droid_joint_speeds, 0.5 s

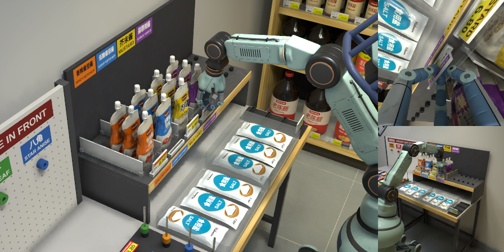R joints 5 23 69 -2 68 -4, 588 -60 214, 14 -7 -99, 99 0 14, 3, tips 0 -14 147, 6 4 147, -7 4 146. Torso joints 118. Base. Camera 9 1290 1214, 34 -72 -60, -89 -46 4

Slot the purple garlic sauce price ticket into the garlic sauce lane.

[0.16, -0.21, 0.30, 0.10, -0.18, -0.18, 0.83, 0.000, -0.015, 0.000, 0.024, 0.014, 0.000, -0.023, 0.014, 0.001, 0.000, 0.000, 0.000, 0.000]
